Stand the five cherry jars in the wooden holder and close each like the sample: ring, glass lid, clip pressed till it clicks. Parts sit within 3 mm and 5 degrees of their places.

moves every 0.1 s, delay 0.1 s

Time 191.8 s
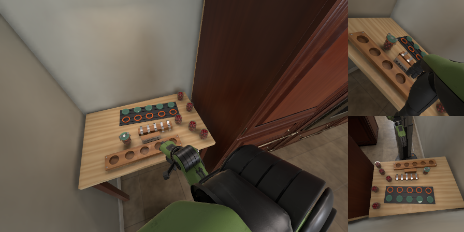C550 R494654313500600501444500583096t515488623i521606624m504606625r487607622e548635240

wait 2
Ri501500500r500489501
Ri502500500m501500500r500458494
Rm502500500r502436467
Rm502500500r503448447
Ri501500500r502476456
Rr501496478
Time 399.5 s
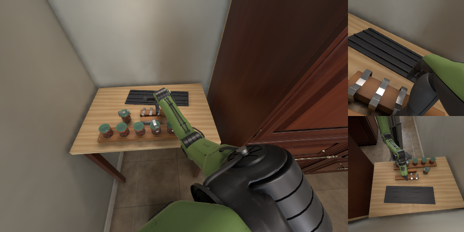C550 R475658399483599499500501600054t515500625i515594625m506544574r490540566e521621312

hold
R502504500
R504508499500501500500
R504514499
R502516500500500501500
R500519499t500501500
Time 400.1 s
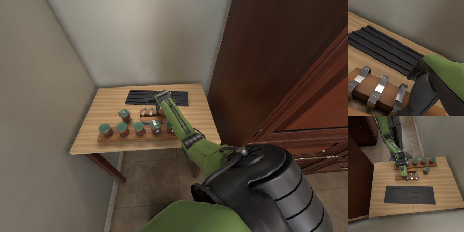C550 R475661400482598500501500600056t515498624i515594625m506544574r490540566e521621312

R501525498
R503528498t503504501
R506529498t505507501i500496500
R508530498t507515501i500488500
R510530498502500500500t508514501i500488500
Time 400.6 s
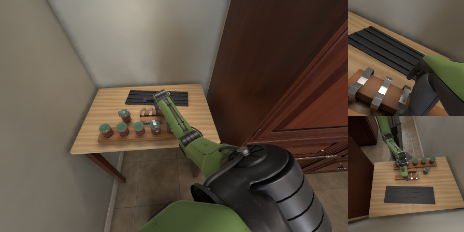C550 R472661401482598498500502600055t507497623i515591625m506544574r490540566e518620315

R498504504499500500500t509504502i500503500
Rt511503502
Rt510499501
Rt502499500
Rt499499500
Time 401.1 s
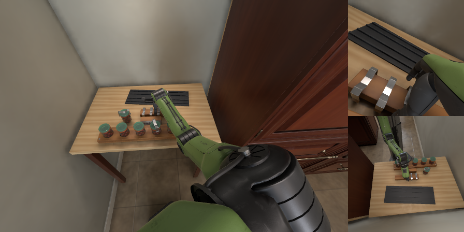C550 R472663399483598495500506600050t517503625i515592626m506544574r490540566e519619312

R503497499
R502496501503499500500
R502492500505498501500t499501500i500498500
R506487496505499501500t499505500i500494500m500500499
R509485494502502501500t499500500i500499500m499500500
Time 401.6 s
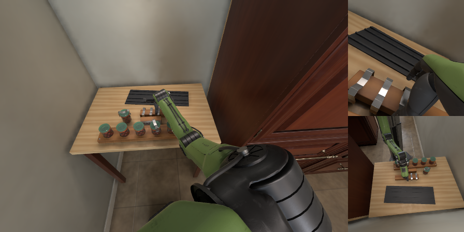C550 R474660400482598501499499600050t515502625i515591625m506544574r490540566e521621311

R508489495t500506500i500493500m500500499
R505495498500502500500t500500499i500501500m500500501
hold
Rt500498500
hold
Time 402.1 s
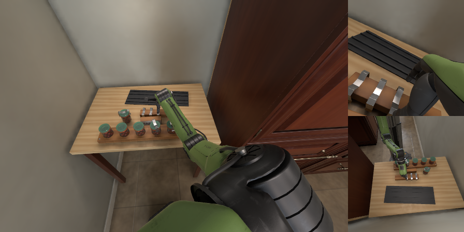C550 R476656399482598502502498600046t515505624i515588626m506544575r490540566e523622310

hold
R498503501m500500499
R497507503499499500500
R497512503498499499500
R498515502
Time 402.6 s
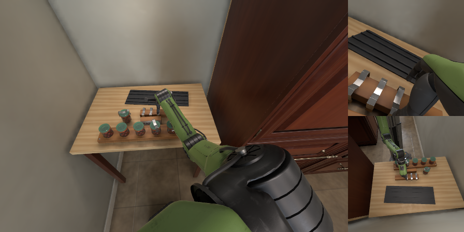C550 R476658399482598501501499600047t515504625i515589626m506544574r490540566e522622311

R500516500
R500515500
R500511500500500500500
R500506500t500503500i500496500
R500503500t500510500
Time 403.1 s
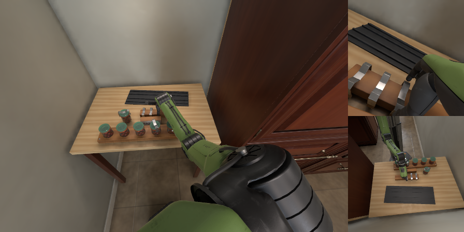C550 R475665400482598500500500600047t515504625i515589626m506544574r490540566e521622311

Ri500496500
R500501499t500499500i500499500
R500501498500499500500t501509500i501485500m500500499r500501499
Rt501522498i502472497m500500497r500500497
Rt502534494i503464493
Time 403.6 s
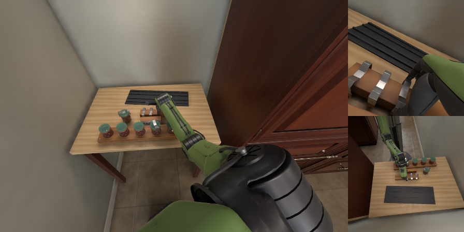C550 R475665399482598500500500600041t515508625i515584626m506544573r490540565e522622311

Rt502535494i503467493m500500497r500500497
Rt502536493i503466492m500500497r500500497
Rm500500497
Rm500500497r500500497
R501501500500500500500
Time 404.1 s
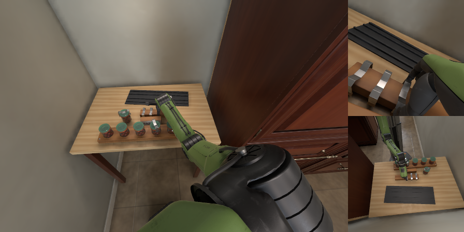C550 R475665399482598500500500600040t515509625i514583626m506544568r490540560e522622311

Rm500500497r500501497
hold
hold
R500487500500501500500m500501497r500501499
R500472499
R497456496500501500500
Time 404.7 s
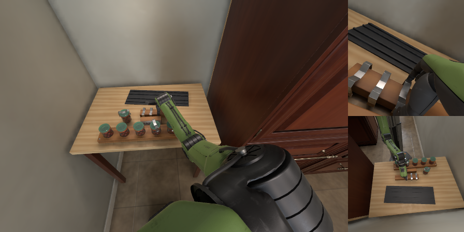C550 R476660399482598500501500600040t515509625i514583625m506545563r490542557e522622311

R493449489500500500500r500501499
R486451479500496500500
R479459468500492500500
R474471460499488500500
R471479456499485500500
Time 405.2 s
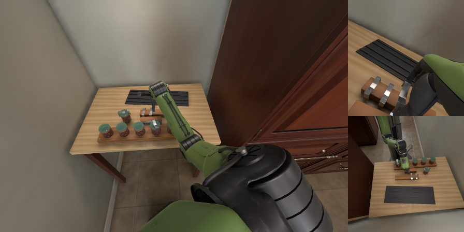C550 R468638387482598499491500600040t515509625i514583625m506545563r490543556e518623308

R469485453500483500500
R469489452500482500500t501535493i505465492
R470498453499482500500
R472508457499483500500
R480517470499488500500
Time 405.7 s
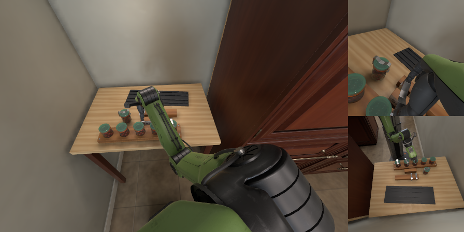C550 R454635363484598493462500592040t514509625i515583626m506545563r490543556e508628295

R489520485500494500500
R496515495
R499506499
hold
R499500499500500500500
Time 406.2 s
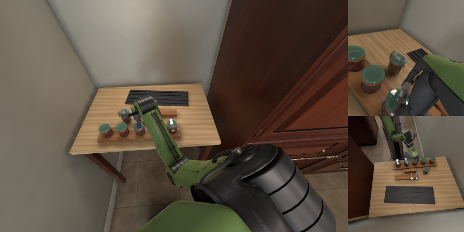C550 R451641359484598492456500590040t514509625i515583626m506545563r490543556e507630290

hold
R500502500
R500505500
R500509500
R500510500
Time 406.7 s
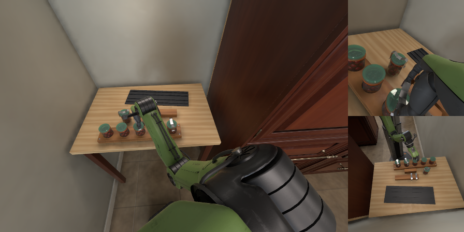C550 R451643359484598492456500590040t514509625i515583626m506545563r490543556e508630289

R500511500
R500511500
R500511500t504535493
R500510500
R500510500
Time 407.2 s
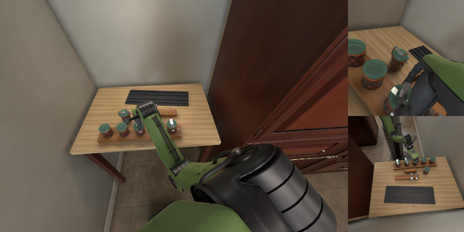C550 R451649359484598492456500590040t514509625i515583626m506545563r490543556e509631287

R500510500
R500513500
R500517500
R500521500
R501525499
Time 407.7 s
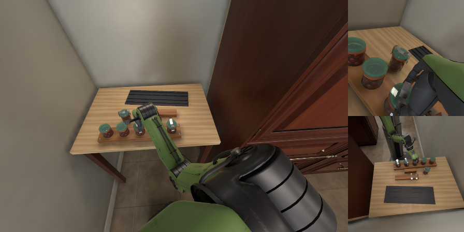C550 R450651361483598494457498590041t515507624i515582625m506545563r490543556e509632288

R501527499
R501526499498501499500
R501524499
R501519499t503535494i503469493
Rt502533495i502471494
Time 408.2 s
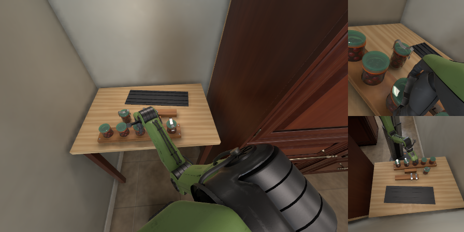C550 R450656361483598494457498590040t515508624i516581625m506545563r490543556e510632287

Rt502531495
R501513499i502472494
R501507499i503472495
R501500499t502530496i503472495
R501493499t503531495
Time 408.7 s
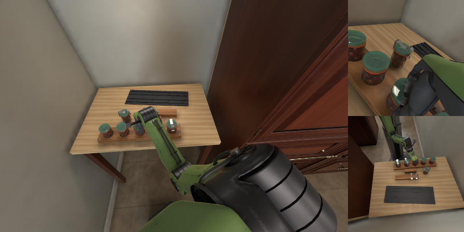C550 R451655359484598493457500590040t515509624i516582625m506545563r490543556e511632286

R500489499t503532495i503469494
R500487499t503532494i503467493
R501491499t503533494i503466492
hold
Rt503534494
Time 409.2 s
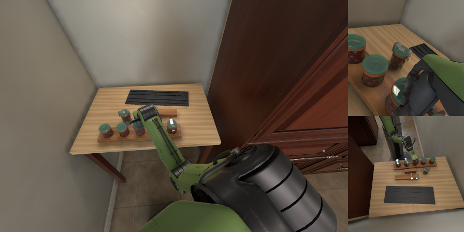C550 R451652359484598493457500590039t514509624i516582626m506545563r490543556e510632286

hold
hold
R500505499t504533494i502467492
R500510499t503525497i501475496
R500509499t501508500i500491500
Rt499499500i501501500
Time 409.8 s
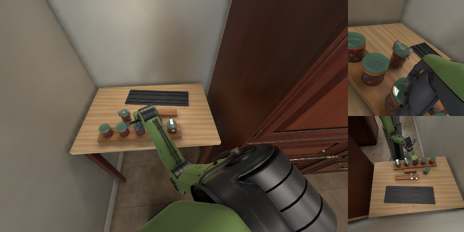C550 R451655359484598492457500590039t515509624i515583625m506545563r490543556e511632285

Rt499498500i501502500
Rt500497500i501503500
Rt500496500i500503500
Rt500493500i499508500m500499505r500498504
Rt500495500i499506500m500499506r500497506
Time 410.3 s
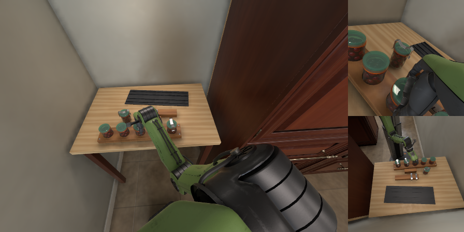C550 R451655359484598492457500590048t515504625i516589626m506545564r490542556e511632285

R499500500500499500500m500500507r500497507
Rm500500506r500499506
R500499500t501503500i500497500m500500506r500500505
R500492500500500500500t501504500i500496500r500501503
R500484500t501515500i500485500m500500499r500501499
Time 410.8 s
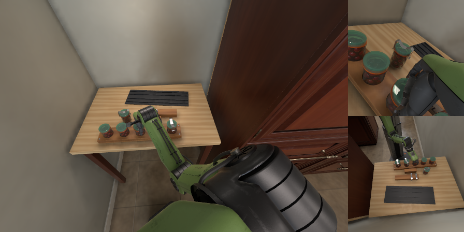C550 R451654359484598492457500590049t515503625i516590626m506544574r490540566e510632286

R500476500t501528498i501472498m500500497r500500497
R500472500t500498500i500503500m500500501r500500501
R500473500i500506499r500500502
R500480499t500495499i500506499
R500490499
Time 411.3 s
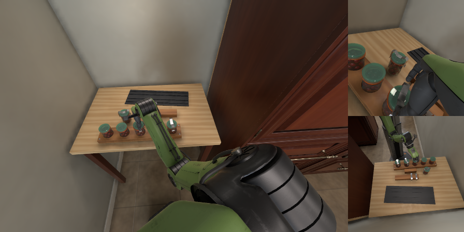C550 R451642359484598492457500590047t515505625i515589625m506544574r490540566e508630289

Rt500499500i500501500
Ri500499500
Rt500501500
hold
B500500501
B503500512
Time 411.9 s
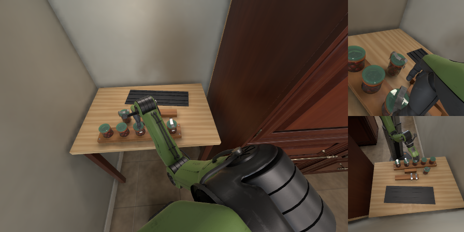C550 R451641359484598492457500590047t515504624i515590625m506544575r490540566e507630290

B507500530
R498500500 B511500549
B512501557
B512501555
B509500542
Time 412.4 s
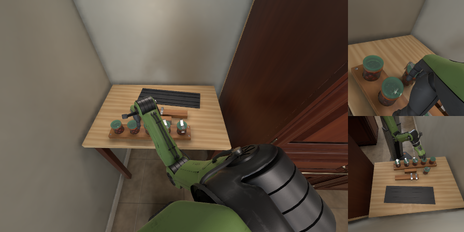C550 R451641359484598492456500590047t515504624i515589625m506544575r490540566e506630290

B505500522
hold
R502499499
R501500500
hold
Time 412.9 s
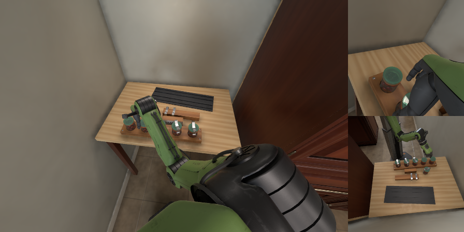C550 R451641359484598492456500590047t515504624i515589625m506544575r490540566e507630290

hold
hold
hold
R509500506500504500500
R518500514500509500500
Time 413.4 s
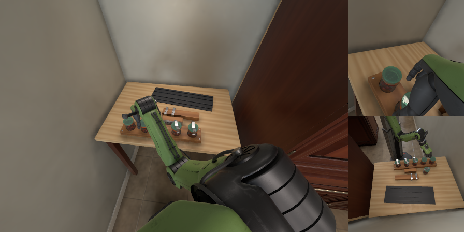C550 R451641359484598492457500590047t515504624i515589625m506544575r490540566e508630290

R529501523500513500500
R535500528500515499500
R539500530500516498500
R540500531501516498500
R540501531501516498500
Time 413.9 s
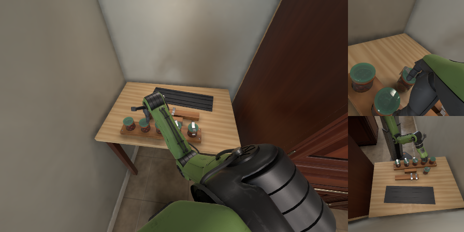C550 R467641372484599496481501598047t515504624i515589625m506544575r490540566e521629299

R540501532501516498500
R540500532500516498500
R541501532500516497500
R540504531500515497500
R538510529500513497500
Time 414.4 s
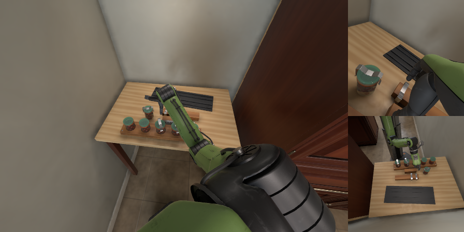C550 R488642388488599501509500600047t515504624i515589625m506544575r490540566e533624309

R533521525500510498500
R526531520500506499500
R516532511
R508525505
R503514501
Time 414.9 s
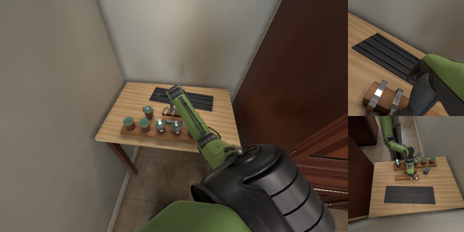C550 R500655399490599502521501598047t515504624i515589625m506544575r490540566e538623311

hold
hold
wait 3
R500499500
R500498500
hold
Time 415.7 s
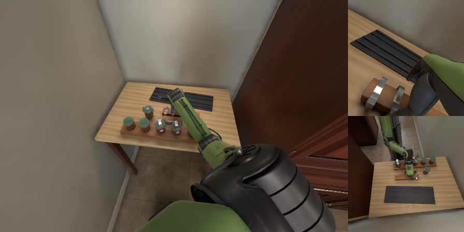C550 R501657399490599502521500598047t515504624i515589625m506544575r490540566e538623311

hold
hold
R499507500
R500514501500499501500
R500518501
R500517500501500501500
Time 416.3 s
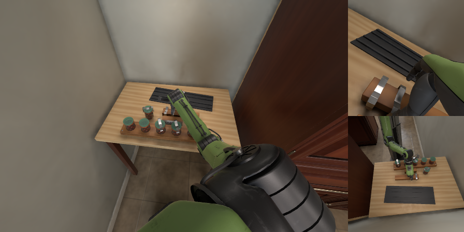C550 R501660399490599502521500598047t515504624i515589625m506544575r490540566e538623310

R500513499501500501500
R500508499t500505500i500494500
R500504500500500500500t500506500
R500503500i500493500
Rt500506500i500494500
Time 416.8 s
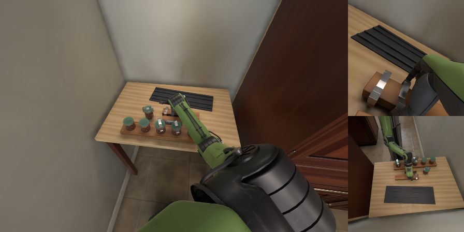C550 R501665399488599502520500598043t515507624i515586625m506544575r490540566e538624309

R499501499t501519499i501481499m500500497r500500498
Rt502532495i503469495r500500497
Rt503536494i504464493m500500497
Rt503536493i504463492m500500497r500500497
Rm500500497r500500497
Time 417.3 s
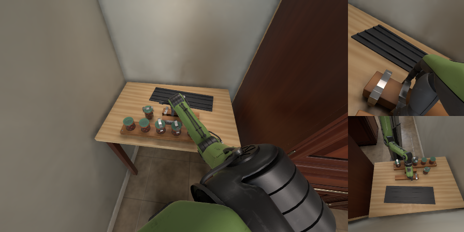C550 R501665399488599502520500598040t515509624i516584625m506544571r490540563e538624309

R500499500m500500497
R500487500500501500500m500500497r500500497
R500472500500502500500
R497455499500503500500m500500497r500501497
R493447495500503500500
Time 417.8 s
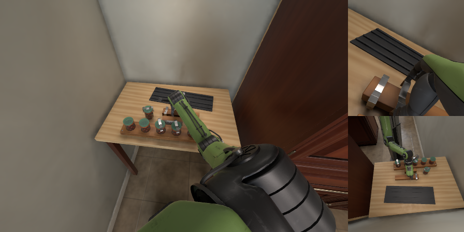C550 R500655398489599503523500597040t515509624i516584625m506544567r490541559e538623310

R484448488500498500500m500500497r500501498
R474456480500492500500
R464469473500487500500m500501498r500501499
R458480468499483500500
R456488466499480500500
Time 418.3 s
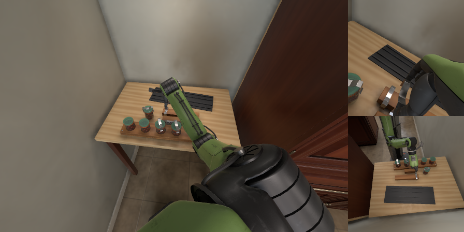C550 R487635388488599501508500600040t515509624i516584625m506545563r490542556e530623311

R456490466500480500500
R457493467500480500500
R457495468500480500500
R458504469500480500500
R461513471499482500500
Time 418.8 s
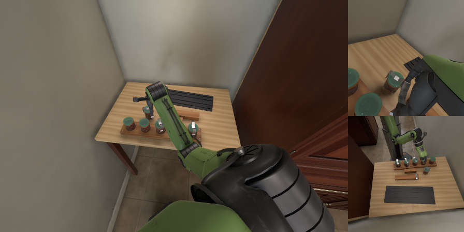C550 R465633371489599497472500596040t515509624i516584625m506545563r490542556e515627302

R474521479499488500500
R486523489500494500500
R495516496
R498506499500499501500t504536492r500501499
hold
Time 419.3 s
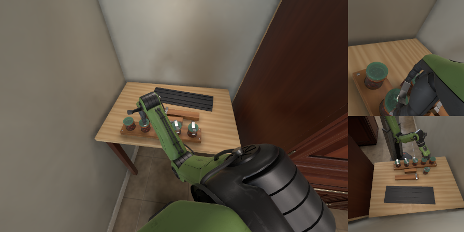C550 R458641365489599495460500592040t515509624i516584625m506545563r490543556e511629295

R500500499500500500500
hold
R501502500
R501505501
R501508500
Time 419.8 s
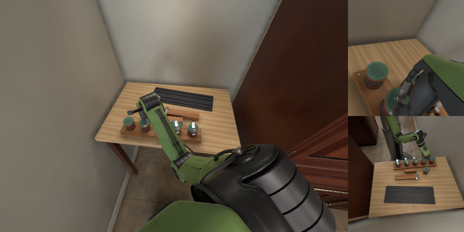C550 R458642365489599495460500592040t516509624i516584625m506545563r490543555e512629294

R501510500
R500511500
R500511500
R500511500
R500510500
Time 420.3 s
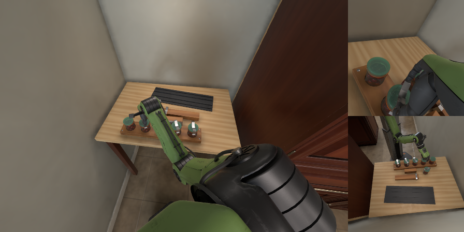C550 R458647365489599495460500592040t516509624i516584625m506545563r490543555e513631292

R500510500
R500510499
R500512499
R500517500
R500521500
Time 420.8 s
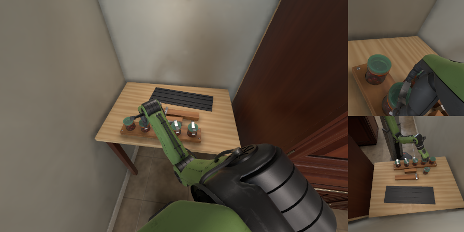C550 R457650367488599497460498592040t516509624i515584625m506545563r490543555e513631292

R500525500t502535493i503465492
R501528499t502534494i503467493
R501527499
R501525500t501533494i503469494
R501519500t501530495i502471495
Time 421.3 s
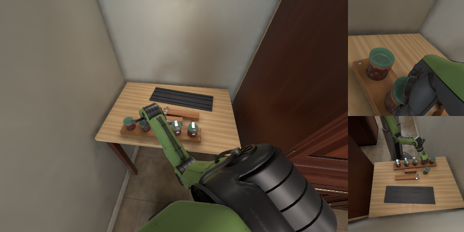C550 R457656366488599497460498592039t516509624i516582625m506545563r490543555e515632291

Rt501529496i502473496
R501518500t501528496
R502513500t501529496i502472495
R502507499t501531495i502471495
R501499500t502533494i503468493
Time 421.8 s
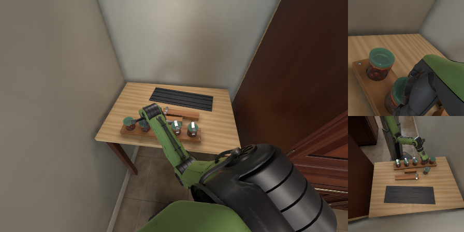C550 R458655366488599496460499592039t516509624i515582625m506545563r490543555e515632290

R501492500t501534494i503467493
R501488500
R501486499t502534494
R501490499t502533494i503468494
Rt502531494i503469494
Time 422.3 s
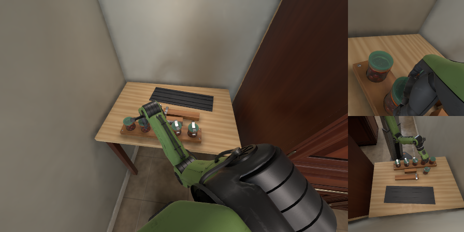C550 R458652365489599495460500592039t516510624i515583625m506545563r490543555e514631291

Rt501529495i503470494
hold
R501500500
R501507500
R501514500t501522497i502478497
R501512499t500507500i500492500
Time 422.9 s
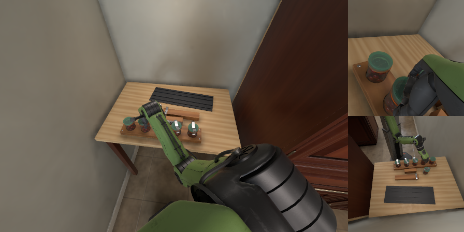C550 R458654365489599495460500592039t516510624i515583625m506545563r490543555e515632290

Rt500499500i500501500
Rt500498500i500502500
Rt500497500i500503500
Rt500496500i500504500
R500501500t500492500i500509500m500498504r500498504
